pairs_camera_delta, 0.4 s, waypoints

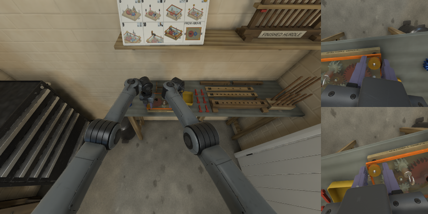R 93 -10 779, 0 55 83, -100 -6 3, 36. L -85 -10 779, 0 56 83, -96 -24 16, 35. Base. Head 0 56. Camera 707, 0 -56 -83

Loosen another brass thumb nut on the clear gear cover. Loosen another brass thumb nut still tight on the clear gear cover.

R: position x=+1 y=+1 z=+0 rotation rx=-0.1 ry=+1.3 rz=+1.8 grip=-21 | L: position x=+0 y=+1 z=+0 rotation rx=+0.1 ry=+1.3 rz=+1.9 grip=-20 | base forward=+0 left=+0 turn_left=+0.0
